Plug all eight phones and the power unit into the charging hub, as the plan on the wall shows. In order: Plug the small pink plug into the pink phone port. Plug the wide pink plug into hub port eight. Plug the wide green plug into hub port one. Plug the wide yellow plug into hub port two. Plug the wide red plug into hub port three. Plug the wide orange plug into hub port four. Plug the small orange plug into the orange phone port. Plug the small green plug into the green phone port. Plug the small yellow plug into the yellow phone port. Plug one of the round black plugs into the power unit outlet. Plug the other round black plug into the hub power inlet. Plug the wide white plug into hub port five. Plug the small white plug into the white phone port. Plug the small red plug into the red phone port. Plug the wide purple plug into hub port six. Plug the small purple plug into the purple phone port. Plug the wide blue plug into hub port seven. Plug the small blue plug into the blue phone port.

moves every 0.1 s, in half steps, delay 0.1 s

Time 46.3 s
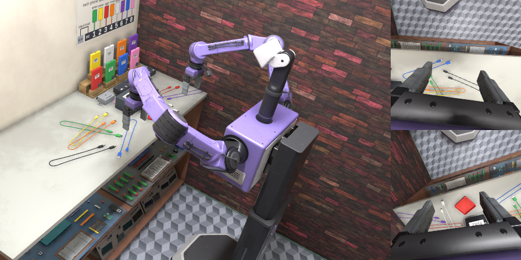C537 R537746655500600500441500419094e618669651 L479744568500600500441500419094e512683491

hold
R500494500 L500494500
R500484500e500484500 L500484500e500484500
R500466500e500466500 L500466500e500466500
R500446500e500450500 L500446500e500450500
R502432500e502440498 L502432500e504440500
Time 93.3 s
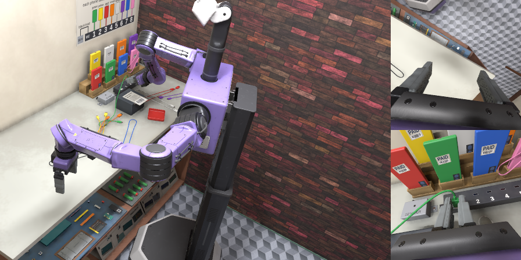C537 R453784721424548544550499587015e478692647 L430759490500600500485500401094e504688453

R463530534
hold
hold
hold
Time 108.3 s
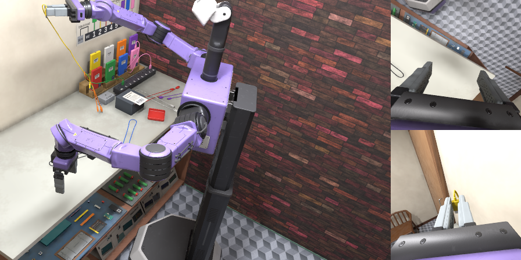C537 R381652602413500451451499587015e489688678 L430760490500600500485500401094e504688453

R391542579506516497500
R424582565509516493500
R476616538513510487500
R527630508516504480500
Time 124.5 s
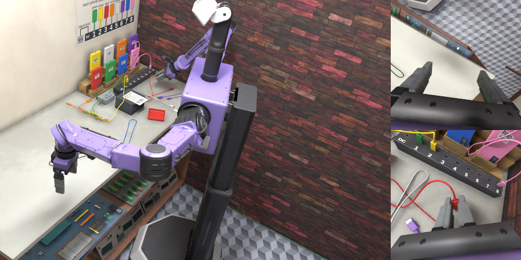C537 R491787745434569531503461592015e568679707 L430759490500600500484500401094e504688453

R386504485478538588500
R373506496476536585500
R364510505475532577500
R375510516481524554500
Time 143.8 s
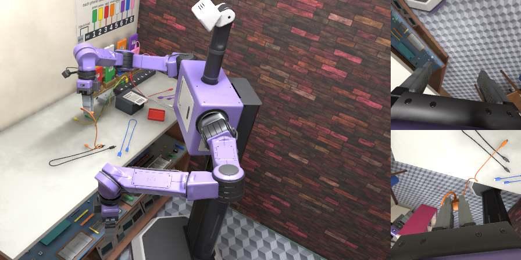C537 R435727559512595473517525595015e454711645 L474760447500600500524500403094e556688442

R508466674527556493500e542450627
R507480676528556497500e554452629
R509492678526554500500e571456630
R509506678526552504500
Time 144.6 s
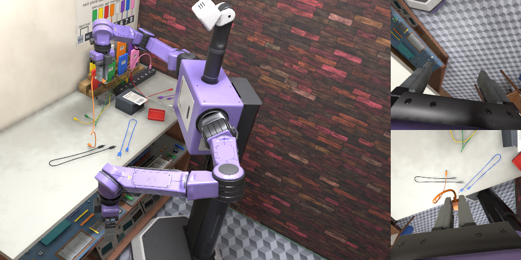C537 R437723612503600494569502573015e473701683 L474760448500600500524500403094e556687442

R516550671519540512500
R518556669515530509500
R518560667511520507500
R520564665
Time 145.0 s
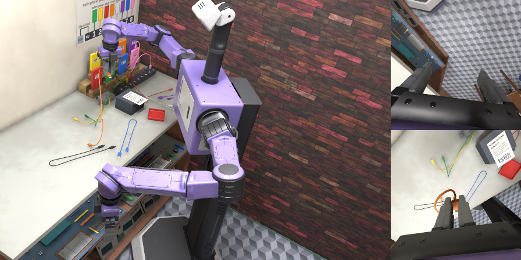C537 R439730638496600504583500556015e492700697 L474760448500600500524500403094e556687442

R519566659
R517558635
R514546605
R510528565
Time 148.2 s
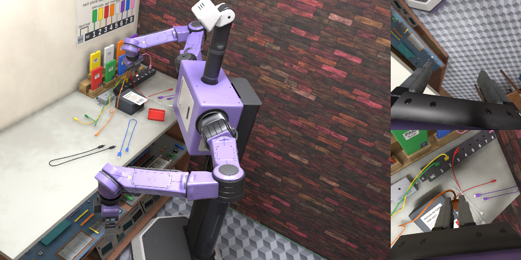C537 R465762707512587548574460554015e535688703 L474760448500600500524500403094e556688442

R564542580570470521500e515460489
R553540569556466537500e521464486
R542538558545462546500
R531538553531458553500
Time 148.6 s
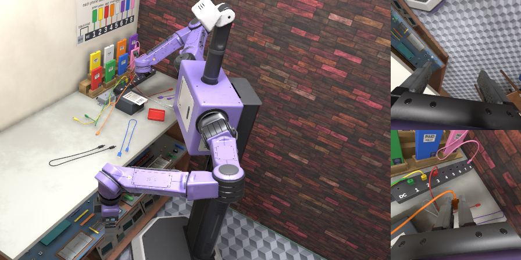C537 R475770722498561579570444545015e537683702 L474760448500600500524500403094e556688442

R523540550521454556500
R515542549511452557500
R509544549503452556500
R501546550497452555500e505528508
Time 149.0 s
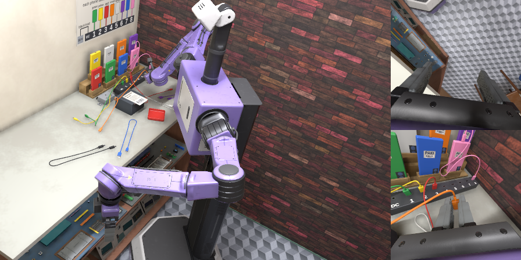C537 R480775731465542583574458553015e541681700 L474760448500600500524500403094e556688442

R493550553491450551500e487540513
R479554558486450547500
R462554564482450542500
R434546571479452536500
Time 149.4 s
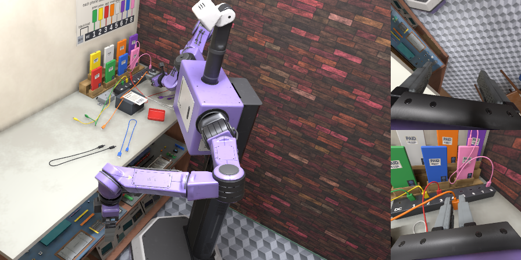C537 R479783739434529570567480572015e540687702 L474760447500600500524500403094e556688442

R411534575481458530500
R404518567486472519500
R413504552
R441496532
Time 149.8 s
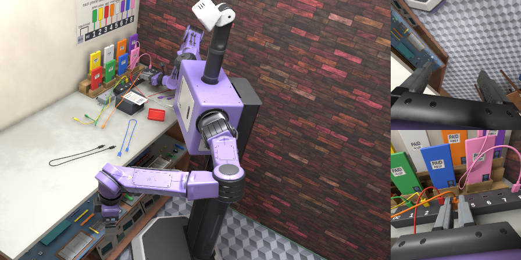C537 R467789751415521549550498587015e529697705 L474759448500600500524500403094e556688442

hold
R490496505500500500500
hold
hold
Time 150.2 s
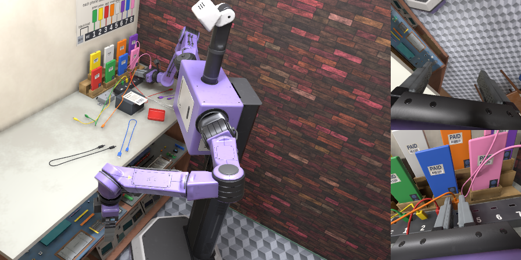C537 R460789754414521547548500588015e526699705 L474760447500600500524500403094e556688442

hold
hold
hold
R500500500
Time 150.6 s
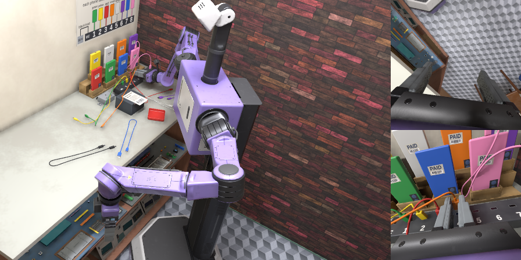C537 R460789755414521547548500588015e526699705 L474760448500600500524500403094e556688442

hold
hold
hold
hold
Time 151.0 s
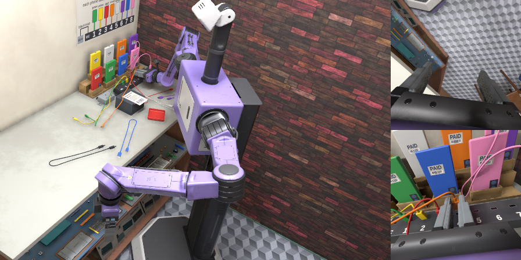C537 R460789755414521547548500588015e526699705 L474760448500600500524500403094e556688442

hold
hold
R500504500
R498508500
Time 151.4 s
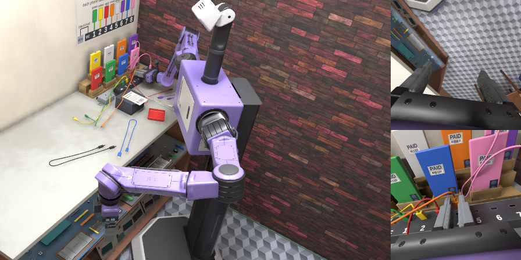C537 R460789755414521547548500588015e526699705 L474760448500600500524500403094e556688442

R498512500
R500514500
R500518500
R500520500
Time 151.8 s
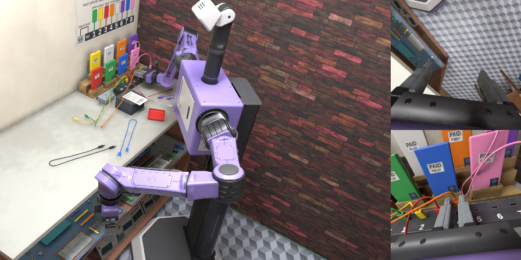C537 R460790754414521547548500588015e524700705 L474760448500600500524500403094e556688442

R500520502
R498524502
R498526502
R498528502
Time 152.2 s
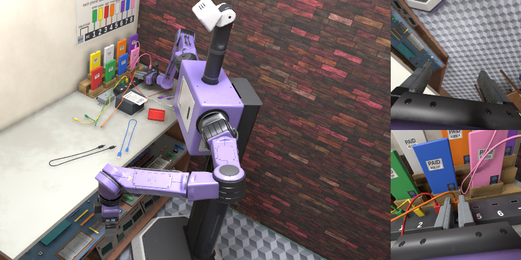C537 R460792754414519547548500588015e520702705 L474760447500600500524500403094e556688442

hold
hold
R498512502
R498506502
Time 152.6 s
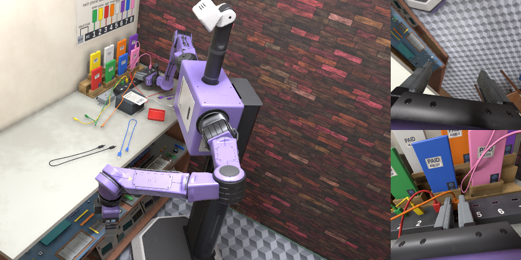C537 R460793754414518547548500588015e517704705 L475760447500600500524500403094e556688442

R498504502
hold
hold
hold
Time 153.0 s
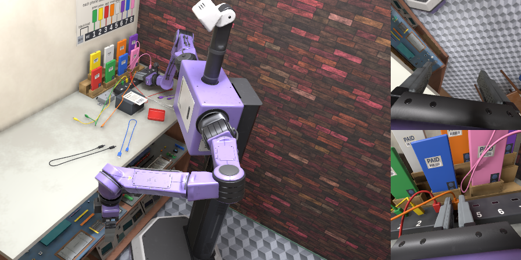C537 R460793754414520547548500588015e520703705 L474760447500600500524500403094e556688442

hold
R500502502500500500500
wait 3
R498502502500500500510
hold
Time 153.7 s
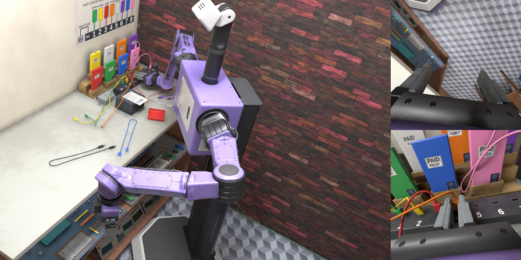C537 R460793754414520547548500588015e520703705 L474760447500600500524500403094e556688442

hold
R500500500
R510496495
R535488485
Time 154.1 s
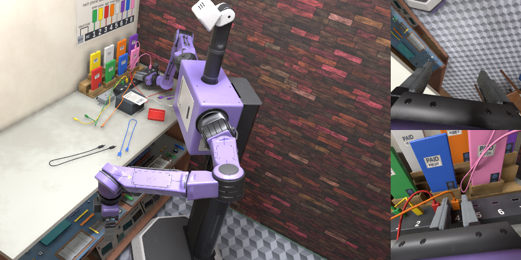C537 R460793755414520547548500588025e519703705 L474759448500600500524500403094e556688442

R561478470496502498500
R586462450489508495500
R590450435479516492496
R575444427465530489500
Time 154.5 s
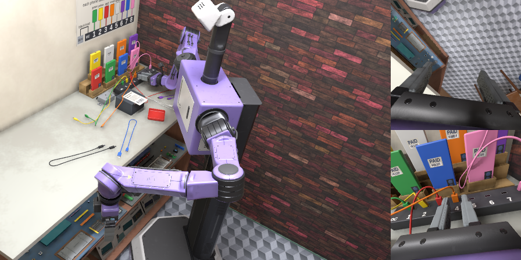C537 R469790750416523548550502586024e527698705 L474759448500600500524500403094e556688442

R553444427454540486500
R529452429450546485500
R516462434450548483500e530402461
R508470439454546482500e505414465
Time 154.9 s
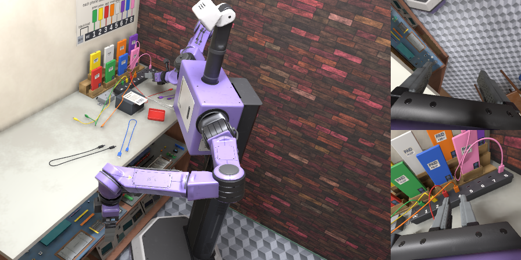C537 R478782739430541558568516571021e542682700 L474760447500600500524500403094e556688442

R505476443458546482500e485424471
R501480446460546484500e473434474
R499484446462546483500e464442477
R495486446464546485500e458448480
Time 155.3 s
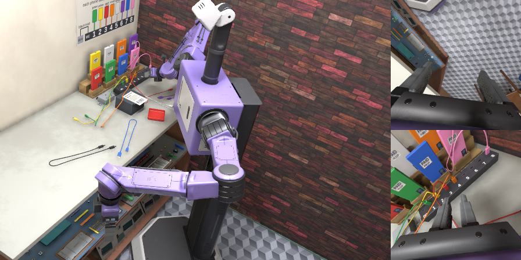C537 R479778731450560562585522547021e542669695 L474759448500600500524500403094e556688442

R493488446466548485500
R491488445466548485500
R488488441467550487500
R484490435465550487500e461476488
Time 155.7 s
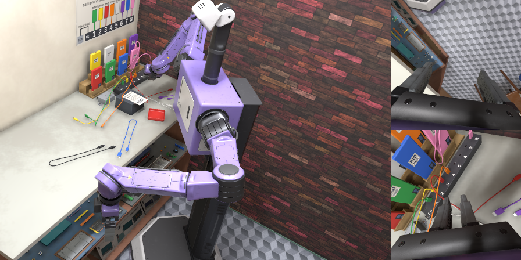C537 R478776723471575560596521520021e535662692 L474760448500600500524500403094e556688442

R479490428461552490500e465486493
R472490418457552490500e472496499
R461490407451550491500e483508508
R452490394443544491500e494522517
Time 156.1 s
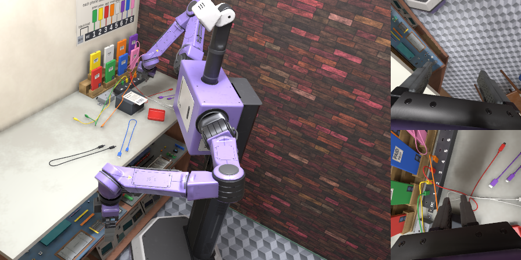C537 R475774711490587549598517489021e530659691 L474760448500600500524500403094e556688442

R443490381433534494500e502536524
R436490371424520499500e511548531
R429492366422508505500e509560535
R423496361427498509500e495568537
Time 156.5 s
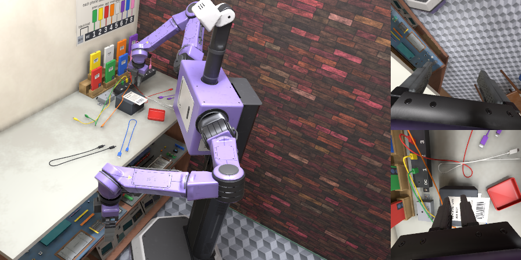C537 R466773693499599517595506468021e529663694 L474760448500600500524500403094e556688442

R418504355439494510500e471574537
R416516353
R416530353
R418550355
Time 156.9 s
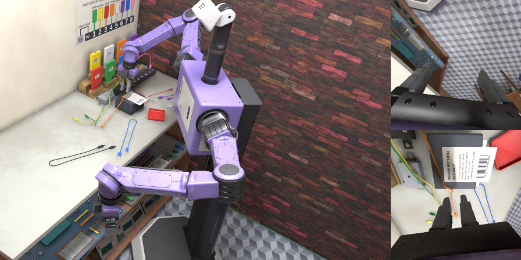C537 R454773671495599487595500470021e526674699 L474759448500600500524500403094e556688442

R423568361496500500500
R427584368
R435588382498502502500
R447580403
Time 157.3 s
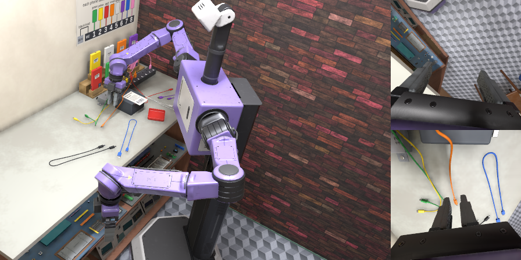C537 R442784650496599484595499470021e509693703 L474760448500600500524500403094e556688442

R463562429
R480538458
hold
hold
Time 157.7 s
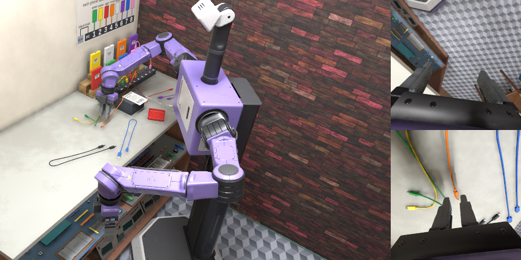C537 R436793638495599484595500469021e498709699 L474760448500600500524500403094e556688442

R498502498
hold
hold
R496524498506496497495
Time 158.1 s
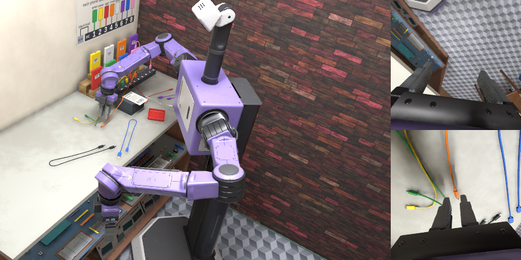C537 R436793638495599484595500469021e498711699 L474760448500600500524500403094e556688442

R492546499512494497500
R494558499512494497500
R496552500
R498536500504498500500
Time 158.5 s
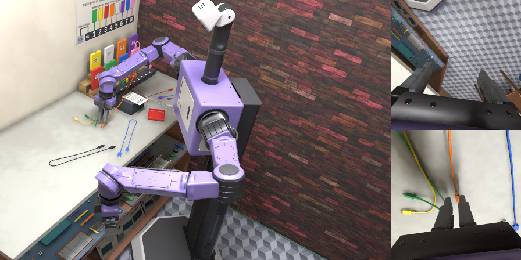C537 R435800638497599489596500472016e495715697 L474760448500600500524500403094e556688442

R500522500
R502514500
R504508500
R506508499
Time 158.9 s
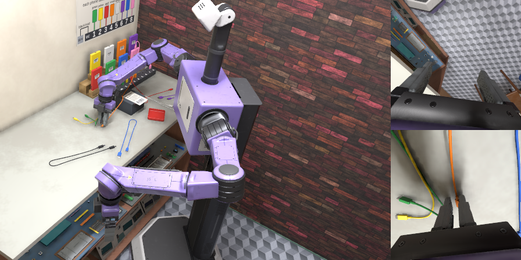C537 R435803638497599490596500472016e494718696 L474759448500600500524500403094e556688442

R506506497
R506508497
R506508497
R504508500
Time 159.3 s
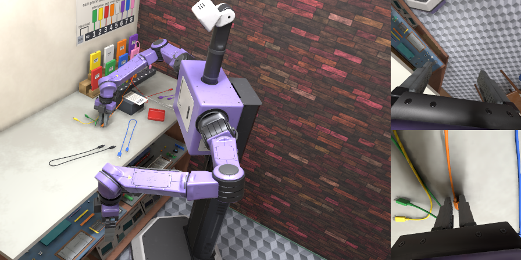C537 R436805637497599490596500472016e494718696 L474760448500600500524500403094e556688442

R502508500
hold
R500504500
hold
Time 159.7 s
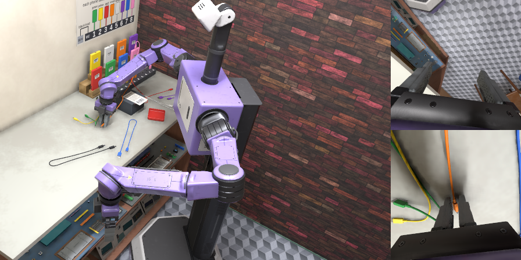C537 R436806637497599490596500472016e494718696 L474760448500600500524500403094e556688442

R502502500500500500484
hold
hold
R500500500
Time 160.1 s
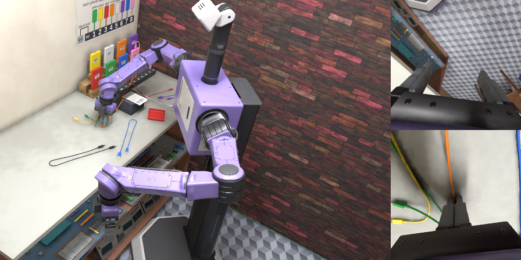C537 R436806637497599490596500472006e494718696 L474760448500600500524500403094e556688442

hold
hold
R500490500 L499502528504494500460
R502480500 L498502558512484497460
R504468502500498496500 L496504603522470494460
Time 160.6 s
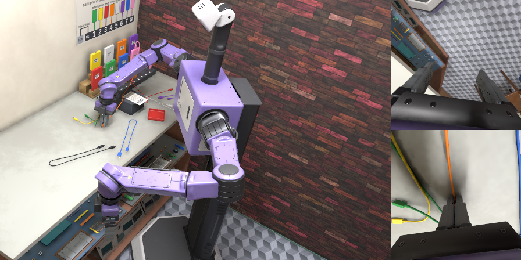C537 R436805637497599490596500472006e494718696 L474760449500600501526501403074e556688442

R508458503499496494500 L493506635533458489460
R513454505497494490500 L491508656539452486466e451468511
R516452504497492488500 L492508666544450482500e443472513
R521454506497492486500 L492508670546452480500e441482514
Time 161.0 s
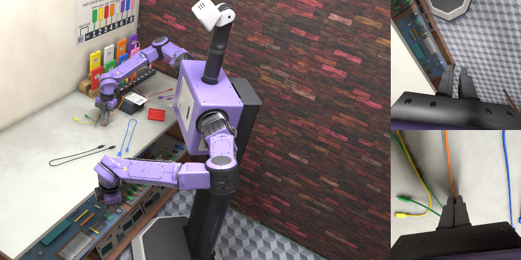C537 R437799638500599489597497474006e495715697 L473761469504598517546513412016e550682443

R527454506497492486500 L492510670548452477500e439488514
R531458507497490486500 L492510670550454475500e437498514
R533460509497490484500 L490510670552454473500e435506514
R535464507497490484500 L490510670551456469500e431516515
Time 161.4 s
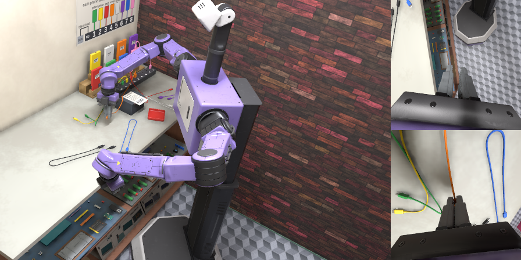C537 R441792639507599488597490479006e496711698 L472762495508590542568526431016e541679445

R537464509497490484500 L490510670553458467500
R539466506497490484500 L490510670551460465500
R539468508495488484500 L490510670551462465500
R541468508494488482500 L490510670549464463500
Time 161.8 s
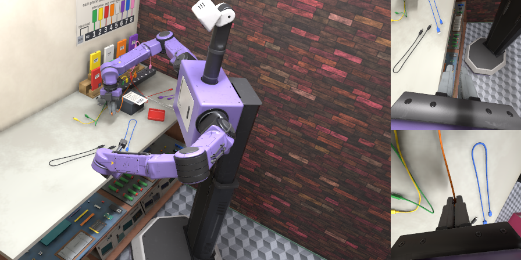C537 R447787640516598487597482485006e498708700 L470764522511574566586527456016e529682448

R541470508494488482500 L490512670549464463500e426572525
R543470508496488482500 L490512670547466461500e425586531
R543470508496488482500 L490514670547468461500
R543470506496488482500 L490512670544470460500
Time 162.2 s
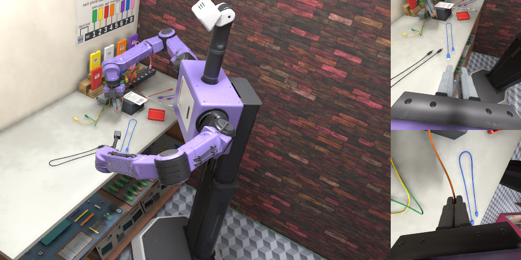C537 R454782641526596485596473492006e500705701 L468766548511553584596516478016e516691453

R543472506496488482500 L490514670542472460500
R541472506494488482500 L488512672538474460500
R539472506494488482500 L488514672536476460500
R533474505497490484500 L490514672534478459500
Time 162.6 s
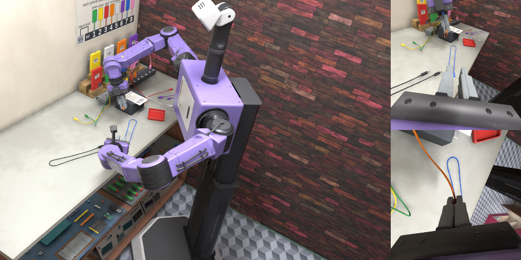C537 R460778642535592485593464498006e502702701 L467769575507531595600498493016e505706461

R524476504497494488500 L490514672534480459500e465632598
L490514672532480459500
L490512672530482459500
L490512672526484461500
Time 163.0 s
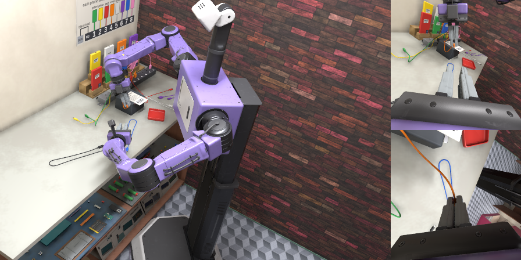C537 R464774643541590485591459502006e503701702 L465771601503513599597476500016e497725476

L492510668523488466500
L493508643516492474500
L495504613
L496502569
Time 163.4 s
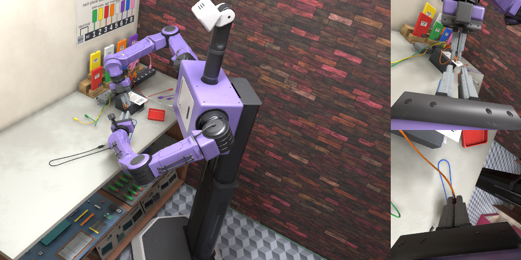C537 R464774643542590485591458502006e504701702 L464773626499501600591459501016e495739497

hold
L499500512
hold
hold
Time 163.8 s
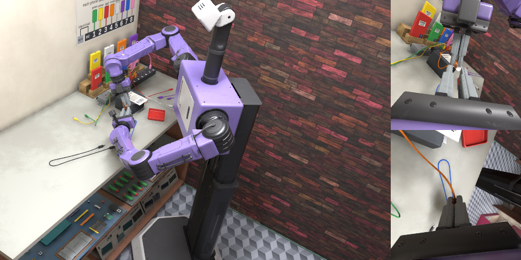C537 R464774643542590485591458502006e504701702 L464773633498500600590457502016e495741505

hold
L499500506
L499500514
L498498522
L499498530
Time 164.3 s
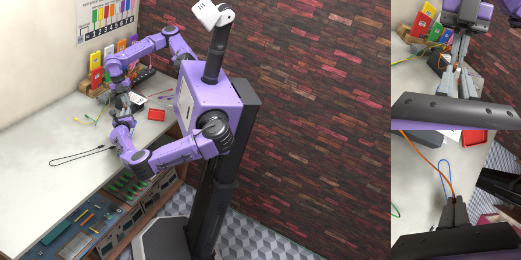C537 R464774643542590485591458502006e504701702 L464773633498500600591458502016e495742506

L499498530
L498498526
hold
L499500508
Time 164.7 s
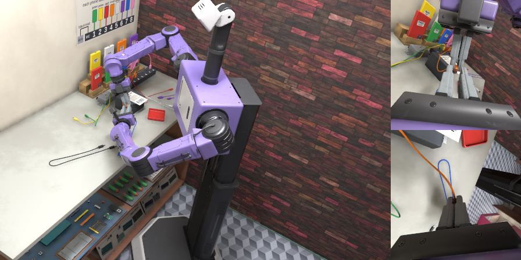C537 R464774643542590485591458502006e504701702 L463772638498500600591458502016e495742511

hold
hold
hold
L500500500500500500484
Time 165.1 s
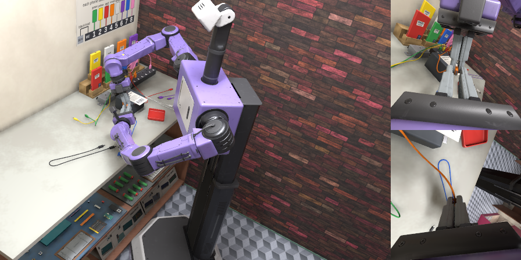C537 R464774643542590485591458502006e504701702 L463772639498500600591458502016e495742512

hold
hold
hold
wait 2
R500498500500498500514
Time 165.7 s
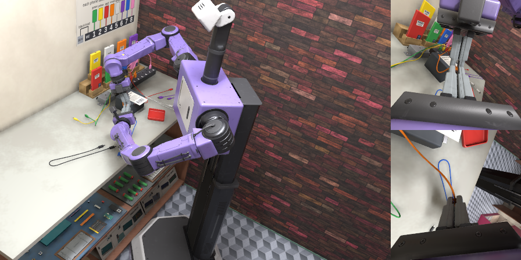C537 R464774643542590485591458502006e504701702 L463772639498500600591458502006e495742512

hold
hold
R500500500500500500500
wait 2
L502498500500500522500
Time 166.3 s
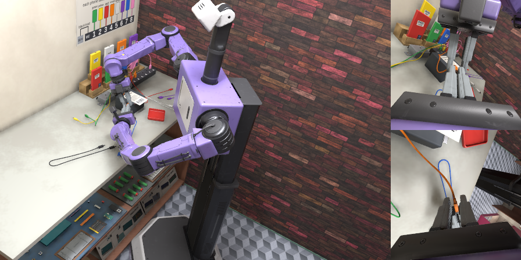C537 R464774643542590485591458503020e503701702 L463773639498500600591458502006e495742512

L502498500499500558500
L500500500499500599500
L500500500498500627500
L500500500497500643500
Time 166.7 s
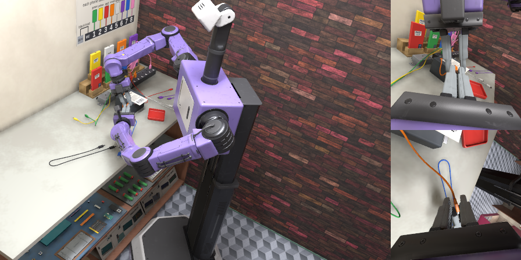C537 R464774643542590485591458503020e503701702 L463772639498500600599488502006e496743512

L500500500498500651500e530536499
L500500500496500651500
L500500498496500649500
L500500498498500623500
